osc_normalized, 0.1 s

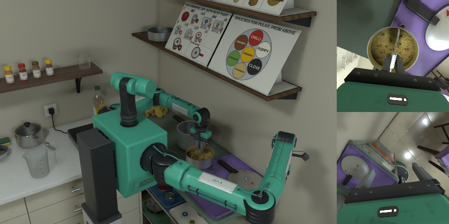R 519 -481 1154, -1 0 -100, -64 -77 1, 110. L 492 5 1076, 1 0 -100, 23 -97 0, 14. Base. Camera -579 -1161 2109, 53 72 -46, 81 -59 0

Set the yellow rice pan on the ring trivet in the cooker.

[0.000, 0.000, 0.000, 0.000, 0.000, 0.000, -1.00, 0.058, 0.094, 0.052, 0.000, 0.002, 0.112, 0.99, 0.000, 0.000, 0.000]
